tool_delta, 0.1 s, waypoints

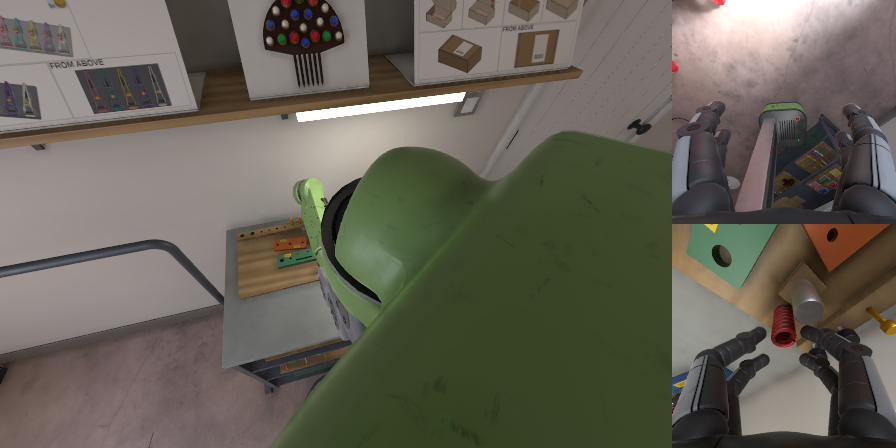R -45 775 610, 16 96 25, -84 0 54, 37, tips 18 -27 146, 18 26 146, -18 26 146, -18 -26 146. L -298 603 -562, 1 100 0, -82 0 58, 126, tips 18 74 147, 18 -74 147, -18 -74 147, -18 74 147. Base. Head -60 52. Camera 1662, 0 78 62, 100 0 0

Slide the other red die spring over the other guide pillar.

R500500500500499501501t500500500i500501500m500500500r500500500 L500500500499500501500 B501500501 E499500
